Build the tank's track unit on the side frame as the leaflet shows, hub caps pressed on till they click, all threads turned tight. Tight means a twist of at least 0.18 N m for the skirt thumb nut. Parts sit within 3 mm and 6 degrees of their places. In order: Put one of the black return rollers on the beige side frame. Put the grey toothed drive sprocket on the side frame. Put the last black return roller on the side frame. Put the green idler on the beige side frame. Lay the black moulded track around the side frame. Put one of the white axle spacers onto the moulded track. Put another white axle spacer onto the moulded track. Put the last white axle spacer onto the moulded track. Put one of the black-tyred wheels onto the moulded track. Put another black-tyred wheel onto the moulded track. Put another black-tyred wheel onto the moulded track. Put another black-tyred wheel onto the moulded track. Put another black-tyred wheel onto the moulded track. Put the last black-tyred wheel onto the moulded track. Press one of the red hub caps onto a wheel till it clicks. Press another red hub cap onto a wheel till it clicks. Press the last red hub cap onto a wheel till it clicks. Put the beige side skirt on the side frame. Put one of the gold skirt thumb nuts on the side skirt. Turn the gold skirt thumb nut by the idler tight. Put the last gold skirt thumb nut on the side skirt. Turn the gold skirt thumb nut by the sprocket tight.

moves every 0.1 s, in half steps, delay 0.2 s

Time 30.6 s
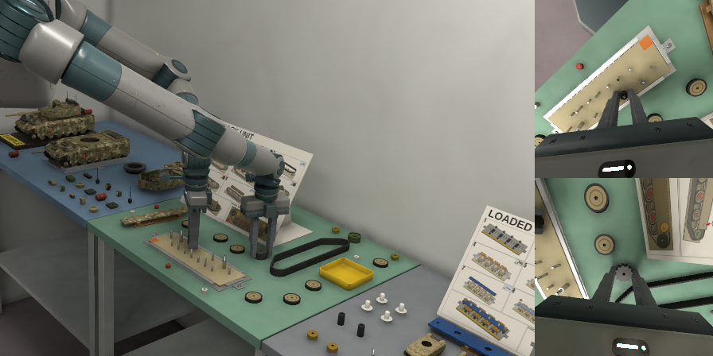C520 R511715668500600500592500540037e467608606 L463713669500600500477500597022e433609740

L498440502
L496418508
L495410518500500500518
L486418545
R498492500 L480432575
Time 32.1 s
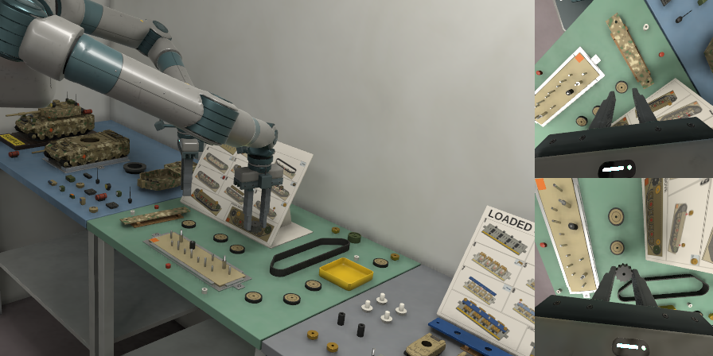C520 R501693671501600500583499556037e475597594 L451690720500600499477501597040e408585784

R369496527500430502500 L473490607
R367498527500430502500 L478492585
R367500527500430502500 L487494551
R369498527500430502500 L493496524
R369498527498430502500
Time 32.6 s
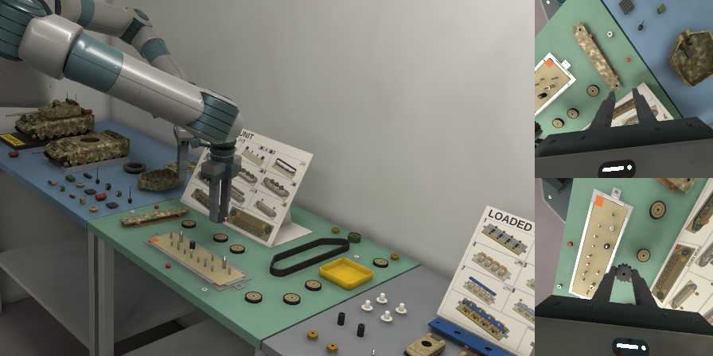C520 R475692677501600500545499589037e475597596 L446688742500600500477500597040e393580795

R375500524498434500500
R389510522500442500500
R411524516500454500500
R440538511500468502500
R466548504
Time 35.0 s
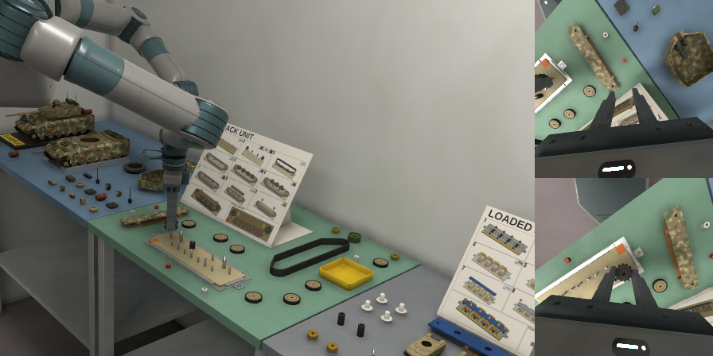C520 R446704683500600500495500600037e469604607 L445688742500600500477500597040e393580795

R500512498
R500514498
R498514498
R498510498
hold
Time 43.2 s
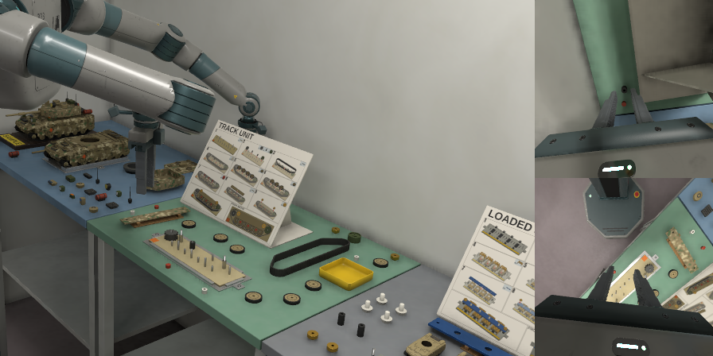C520 R432666655500600500520500598046e463587578 L495704788500600500428500431032e424589780

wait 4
L498494498
hold
hold
hold
L496512498
L494526498
L494540498
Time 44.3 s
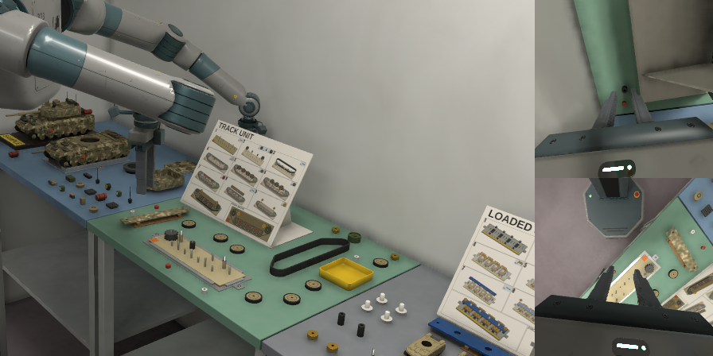C520 R432667655500600500520500598046e463587578 L495704788500600500428500431032e424589780

L494542498
L496540498
L496532498
L496520498
hold
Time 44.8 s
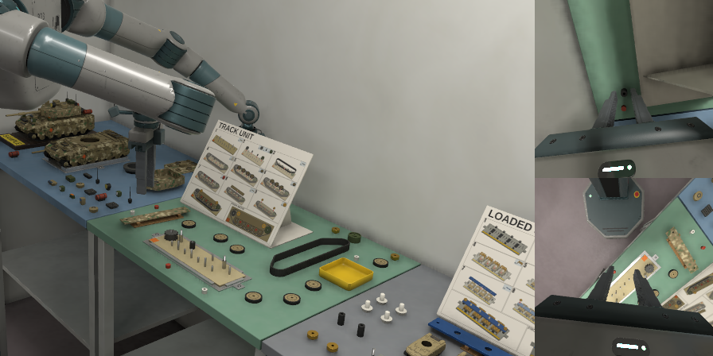C520 R432667655500600500520500598046e463587578 L494713789500600500428500431032e426595775

hold
L498498498500500500468
hold
L498496498
hold
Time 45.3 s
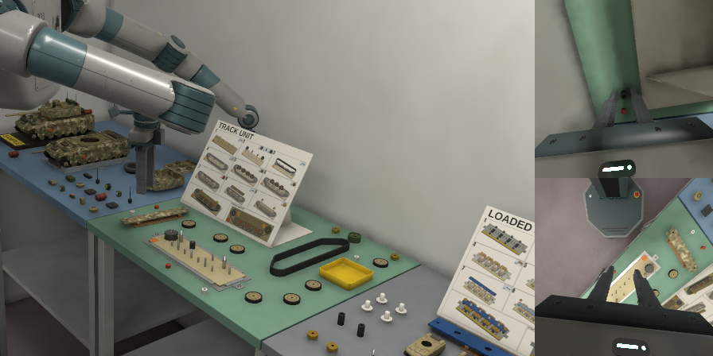C520 R432666655500600500520500598046e463587578 L494715788500600500428500431016e427596774

hold
hold
L496464498
L498430498
L498396498
L498382496
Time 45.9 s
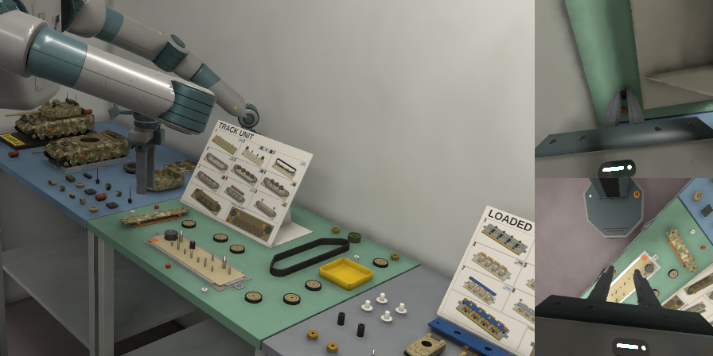C520 R432667655500600500520500598046e463587578 L495711789500600500428500431014e425593777

L496374496
L496374496
L496374496
L496374496e479438527
L498372498
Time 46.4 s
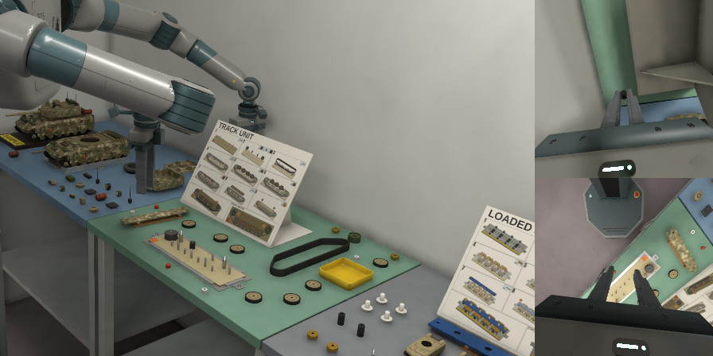C520 R431667655500600500520500598046e463587577 L494686788501600500428501431014e418578787

L498372498
L496374498
L496374496
L496374494
L495378486
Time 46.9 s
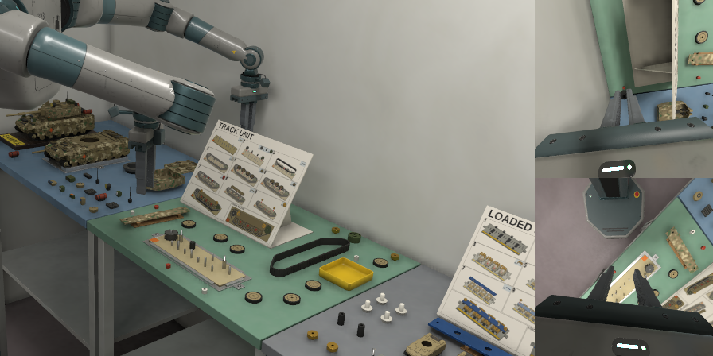C520 R432667655500600500520500598046e463587577 L494660788501600500428500431014e412566792

L492398456
L488424420
L484462389e510482496
L482494371
L481518363
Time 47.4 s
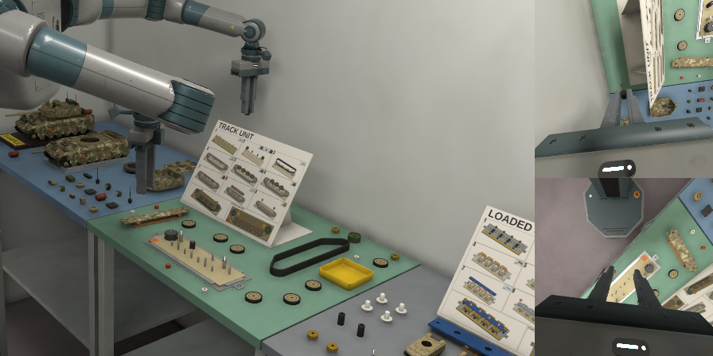C520 R431667655500600500520500598046e463587577 L493641778500600500428501431014e410560794

L479532361
L479542361
L479548363
L479552363
L481554365e560524459
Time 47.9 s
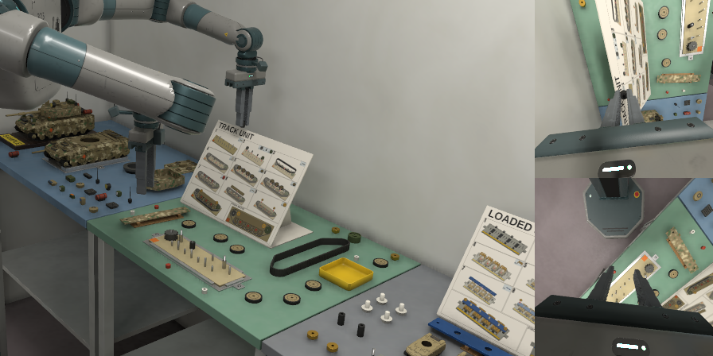C520 R432667655500600500520500598046e463587578 L490648750500600501428500431014e417562790

L481554365
L481554367
L479554367
L479556367
L479556367
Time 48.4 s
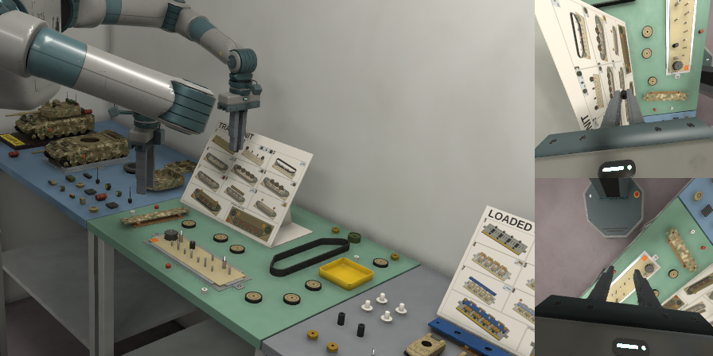C520 R432667655500600500520500598046e463587578 L487660722500600500428500431014e430568780

L481554365e570542420
L481554365
L481554365
L479556367
L479556367
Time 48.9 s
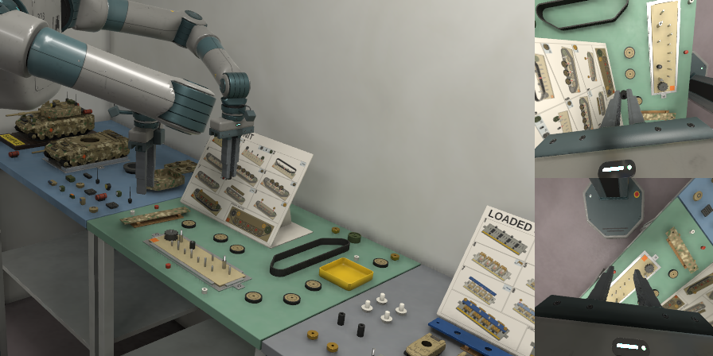C520 R432667655500600500520500598046e463587578 L484672694500600500428500431014e444578764

L479556367
L481556367e547552390
L482556373
L482558381
L487560405
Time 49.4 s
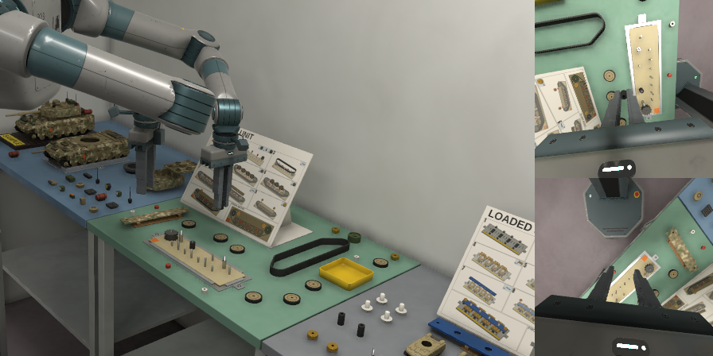C520 R432667655500600500520500598046e463587578 L480684667499600500428500431014e455589743

L489562432
L494564460
L493562478
L496552490
L498540498
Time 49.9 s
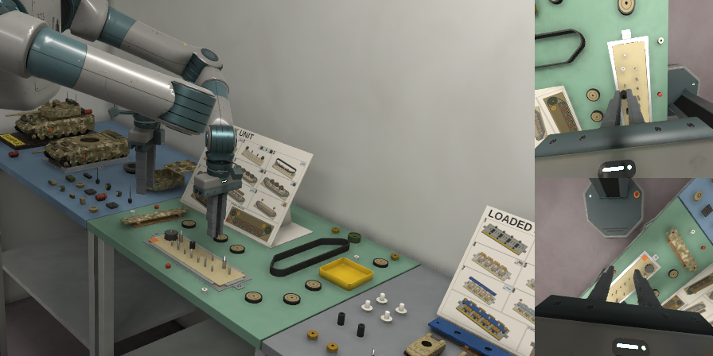C520 R432666655500600500520500598046e463587578 L479697653500600500428500431014e457599729

L500526498
L498516498
L498508498
hold
hold
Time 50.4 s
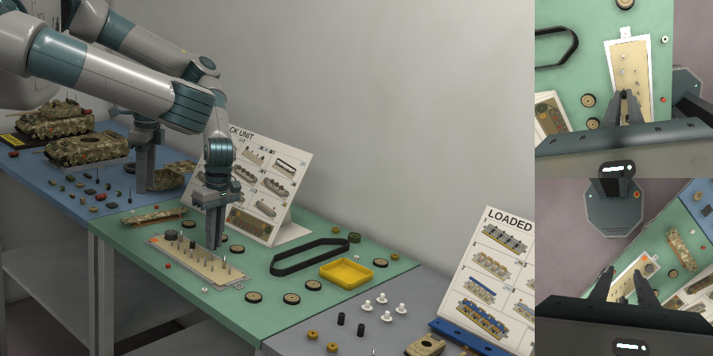C520 R432666655500600500520500598046e463587578 L479704653500600500428500431014e455603727

hold
hold
hold
L498498500
L498500500
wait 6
L496502500
L496506502
L496512502
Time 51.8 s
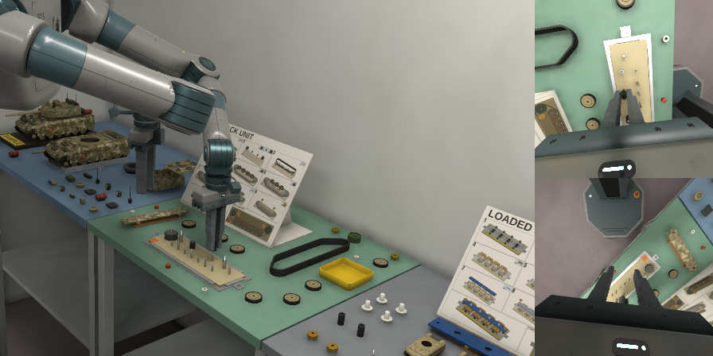C520 R432667655500600500520500598046e463587578 L479704653500600500428500431014e455603727

L496514500
L496516498
L496516498
hold
L498506500
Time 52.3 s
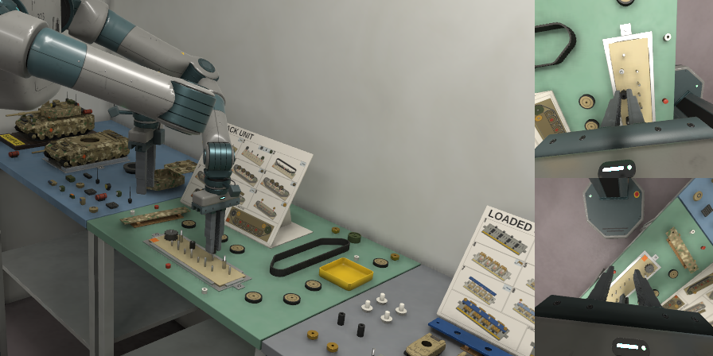C520 R432667655500600500520500598046e463587578 L478707653500600500428500431014e455605727

hold
hold
hold
L498504498
L498510498
L498516498
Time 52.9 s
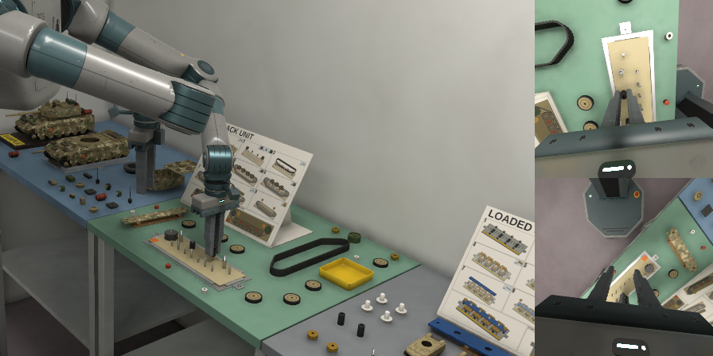C520 R432666655500600500520500598046e463587578 L478709653500600500428500431014e454605726

L498518500
L498514500
L498508500500500498510
L498504500500500500508
hold
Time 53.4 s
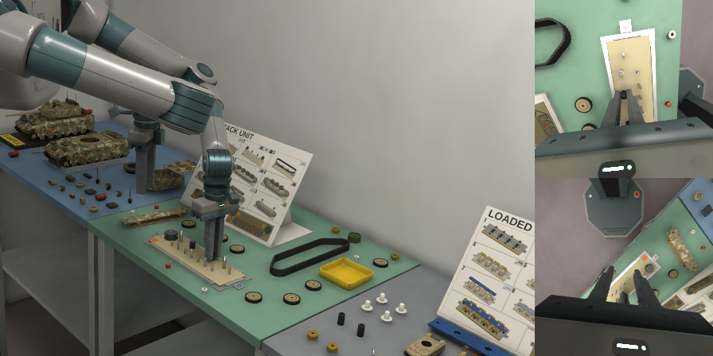C520 R432667655500600500520500598046e463587578 L478712653500600500428500431014e454607726

hold
L498494498
L498470498
L498442498500500498518e515464511
L502420504
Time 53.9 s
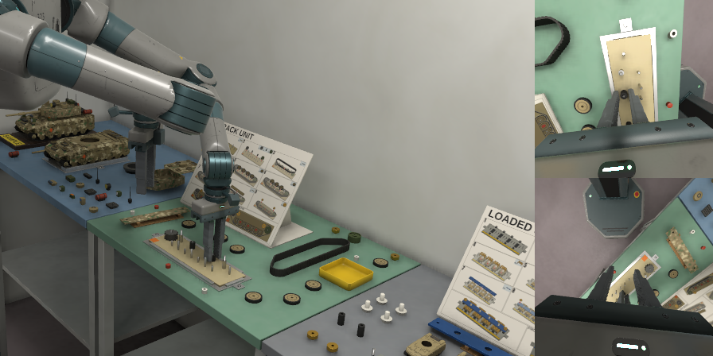C520 R432667655500600500520500598046e463587578 L478712653500600500428500431022e454607726

L504410510
L511402523
L522396537
L531392551
L535392560
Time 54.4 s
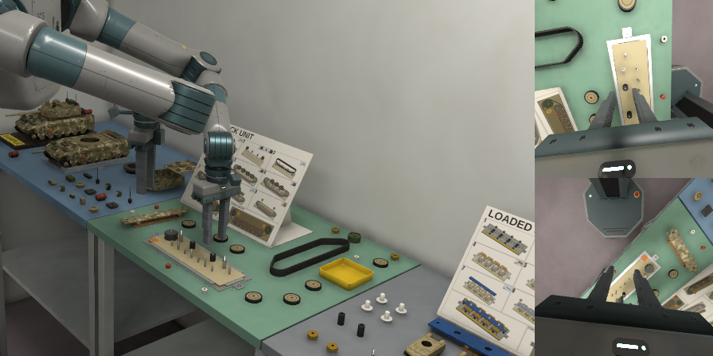C520 R432667655500600500520500598046e463587578 L480695656501600500428501431040e457595733

L535392562
L535396560
L531410551
L524430539
L513456525
